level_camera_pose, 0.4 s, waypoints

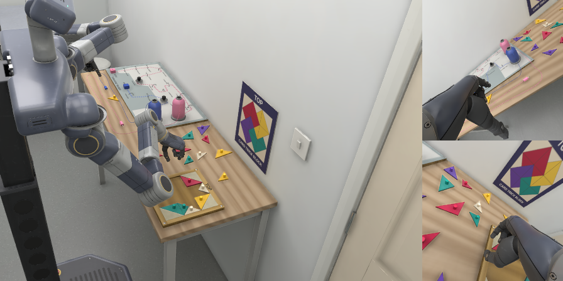R -74 1016 1283, -1 100 -1, 95 1 32, 18, tips 15 24 124, 15 70 125, 7 44 74, -10 41 65, -22 39 59. L -504 873 1666, 0 100 0, -89 0 -45, 72, tips 15 12 123, 15 -106 124, 6 -44 74, -10 -40 66, -22 -39 60. Base. Camera 1094, 4 58 81, 100 -8 0
R481754571499600499595501532018t500500500i500500500m500500500r500500500l500500500 L374718667500600500411500455072t500500500i500500500m500500500r500500500l500500500 B500500500

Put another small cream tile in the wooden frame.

R443758584500600500598500520017r500500501 L374718666500600500411500455072
